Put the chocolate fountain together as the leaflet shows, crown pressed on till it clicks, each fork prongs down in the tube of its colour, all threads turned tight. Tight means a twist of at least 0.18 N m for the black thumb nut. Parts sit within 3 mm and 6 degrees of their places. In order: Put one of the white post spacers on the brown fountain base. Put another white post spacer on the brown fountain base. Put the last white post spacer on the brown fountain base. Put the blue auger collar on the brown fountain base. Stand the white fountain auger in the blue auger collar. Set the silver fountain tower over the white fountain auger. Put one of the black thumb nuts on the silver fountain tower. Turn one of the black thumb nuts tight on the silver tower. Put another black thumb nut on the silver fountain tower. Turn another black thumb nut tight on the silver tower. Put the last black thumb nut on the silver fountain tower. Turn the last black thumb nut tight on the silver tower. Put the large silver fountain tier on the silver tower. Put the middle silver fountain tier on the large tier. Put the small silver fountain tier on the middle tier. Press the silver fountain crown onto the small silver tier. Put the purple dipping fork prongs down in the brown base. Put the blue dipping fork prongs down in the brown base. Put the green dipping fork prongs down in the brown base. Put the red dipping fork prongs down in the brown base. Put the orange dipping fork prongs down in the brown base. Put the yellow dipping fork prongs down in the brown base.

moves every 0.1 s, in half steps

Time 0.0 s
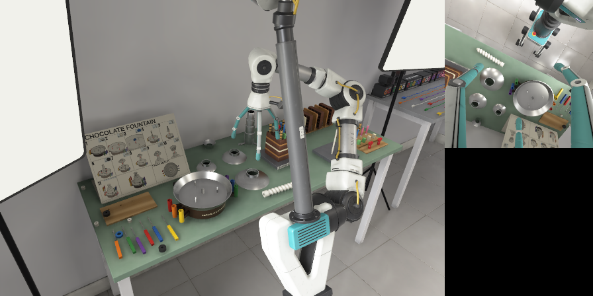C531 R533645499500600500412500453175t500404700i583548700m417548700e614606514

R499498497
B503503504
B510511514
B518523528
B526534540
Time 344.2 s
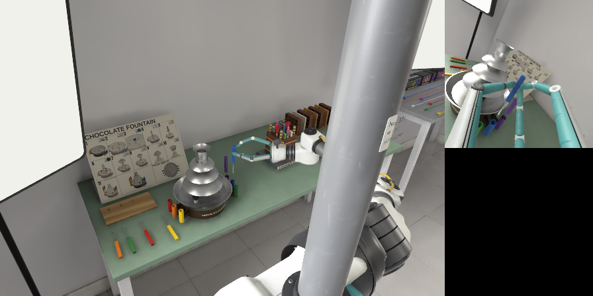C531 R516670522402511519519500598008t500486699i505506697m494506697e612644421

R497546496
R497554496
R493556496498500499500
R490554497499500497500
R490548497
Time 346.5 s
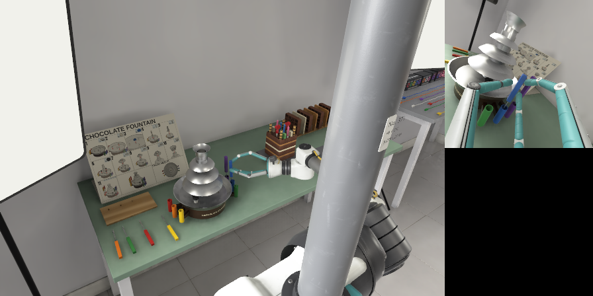C531 R514689522402511518518501598030t500478699i518511699m482511699e602652422

Ri502500500
R506494494
R518494492
R530492491
R535490490
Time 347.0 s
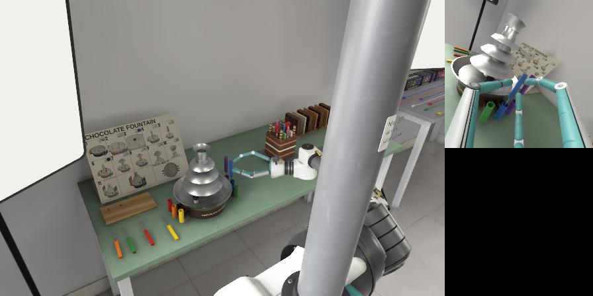C531 R517688522402511518519501598032t500478699i519511699m481511699e604652421

R535490482505498498500t500502500i498499500m502499500e523490494
R534490471516498495500t500506498i492496498m507496498e538494484
R524488447535496490500t500501500i498499500m502499500e558506461
R506484421560492485500i501501501m499501501
R483484397582488479500
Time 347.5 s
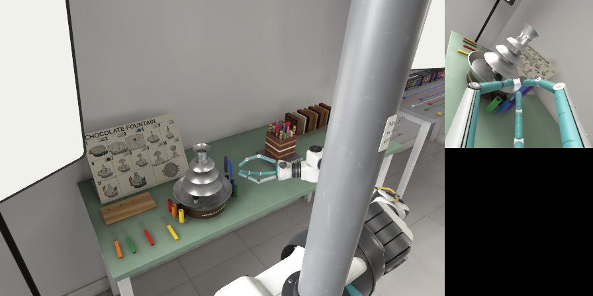C531 R522687514403513518516482597026t500480699i516509699m484510699e615651415

R462484386595484472500
R444486381600482466500m499500500
R428486381600480463500
R416488382600476458500e549454481
R404488384597472455500e535432507
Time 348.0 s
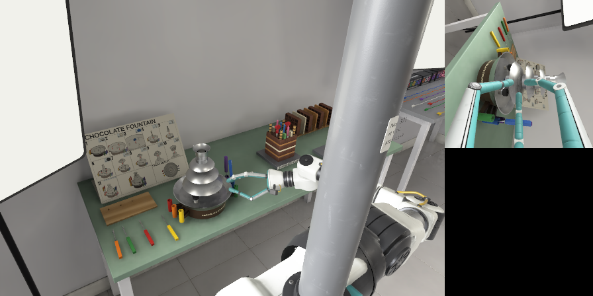C531 R509686488406527519488417554029t500480699i518510700m482510700e631646403

R402490395586472455500
R412490414567474461500
R424492430552478467500
R429492439544478469500
R413496430545474463500e456560515
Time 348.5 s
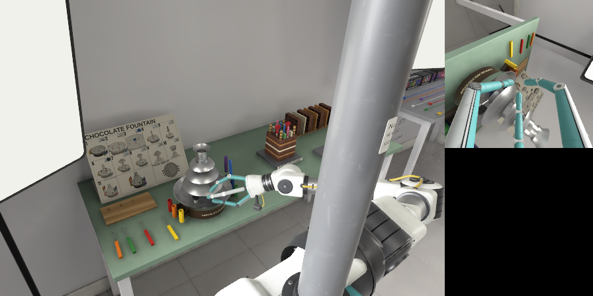C531 R492686471412544517456410508029t500480699i518510700m482510700e632635409

R388498421552470451500e418596526
R364502420552466442500
R352500424549464435500
R344506431537464431500
R341512437527466428500
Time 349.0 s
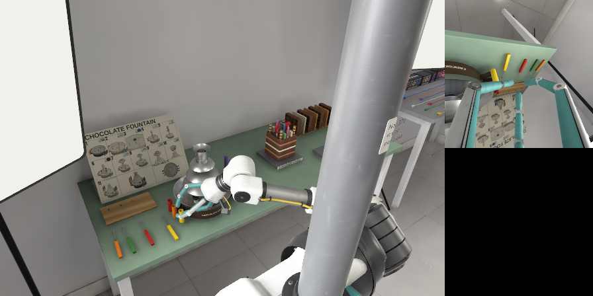C531 R463690455434574516426441467029t500479699i518510700m482510700e603655420

R338520442519468426500
R337528448510470426500
R341538457504476429500
R353550466499482434500
R371560473498488444500
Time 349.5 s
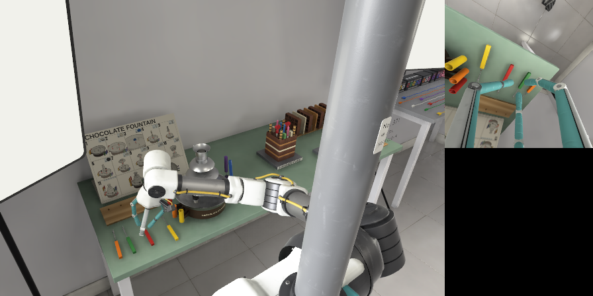C531 R432701446477597510415485449029t500479699i518510700m482510700e543649430

R399572481496492457500
R431572490497496471500
R462560495500498484500
R483540498501500494500
hold
